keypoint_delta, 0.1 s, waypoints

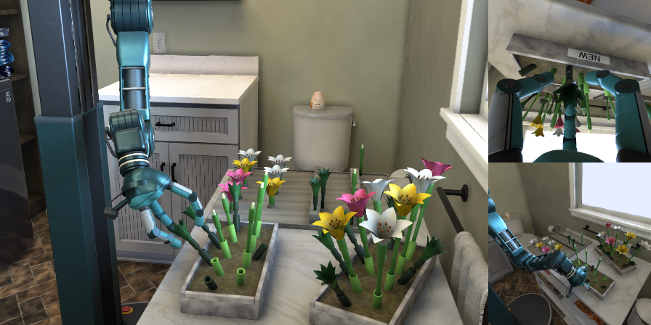R -126 472 974, 60 80 -3, 35 -23 91, 55, tips 0 -36 152, 31 18 152, -31 18 152. Base. Camera 585, 0 32 95, 100 0 0

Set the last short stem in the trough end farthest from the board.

R477474502501498504498500495t500500500i500500500m500500500
